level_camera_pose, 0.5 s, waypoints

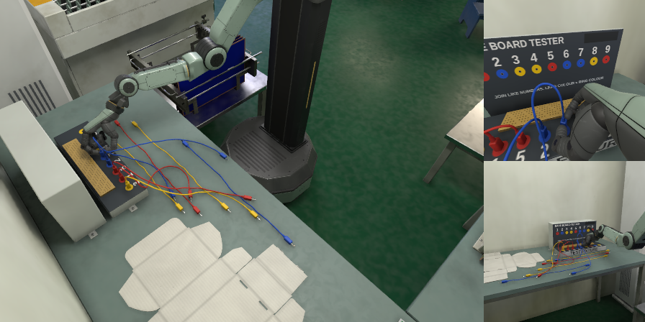R -500 945 797, 12 78 -62, -98 -1 -21, 7, tips 26 37 129, 24 72 130, 8 54 76, -14 51 67. Base. Camera 1761, 0 78 63, 100 0 0
R375736449512578438402499479007t500500500i500500500m500500500r500500500 B500500500

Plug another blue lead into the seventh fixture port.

R375733449512578438402499479008t497500500i500502500m500499511r501497511
